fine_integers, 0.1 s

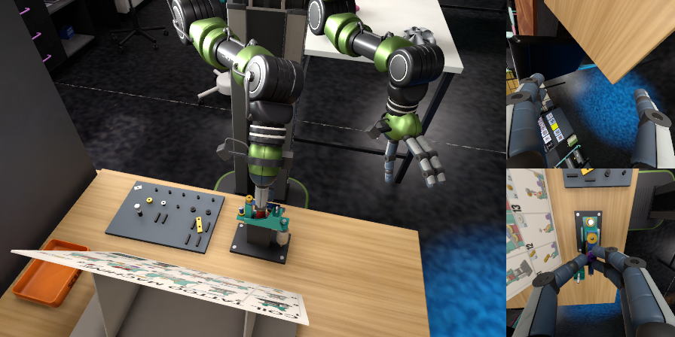R 546 106 1024, -5 -1 -100, -100 -5 5, 5, tips 0 -13 145, 12 10 147, -12 8 147. L 413 403 1009, 61 33 -72, -63 -34 -70, 126, tips 0 75 145, 12 -74 147, -12 -74 147. Base. Camera 952 165 1533, -68 -13 -72, -20 98 1
54576,10611,102446,22431,-21384,-511,501,0,-1282,14546,1152,1046,14699,-1151,811,14699,41253,40342,100874,-20915,12436,-5004,12610,0,7517,14543,1152,-7405,14655,-1151,-7405,14655,0,0,0

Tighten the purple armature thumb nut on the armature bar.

54651,10533,102280,22883,-21007,-541,0,0,-582,14246,1152,446,14399,-1151,311,14399,41284,40389,100847,-20915,12436,-4995,12610,0,7519,14543,1151,-7410,14652,-1151,-7410,14652,-3,-12,-1
